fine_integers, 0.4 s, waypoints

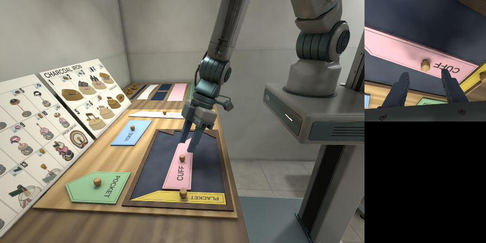R 480 202 74, 35 20 -92, -49 87 1, 49. Base. Camera 444 680 369, 9 -90 -42, -100 -9 -3
47998,20243,7407,-6881,26531,1523,4943,0,0,0

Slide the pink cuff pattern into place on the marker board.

49476,21198,3360,-6879,26533,1522,4943,-10,0,-6
